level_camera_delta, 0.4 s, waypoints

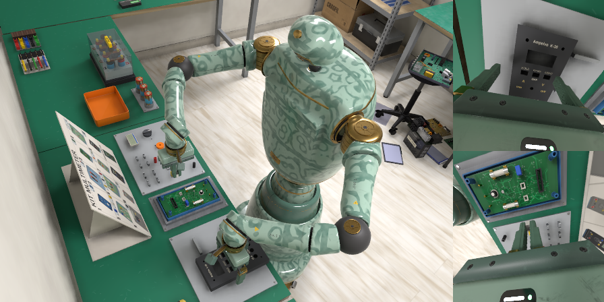R -90 1056 857, 0 100 1, -88 0 -47, 8. L 96 1098 549, 0 100 0, -48 0 88, 110. Base. Camera 1953, 6 73 68, 100 -8 0

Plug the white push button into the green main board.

R527520441499500500492 L500500500500500500500 B500500500
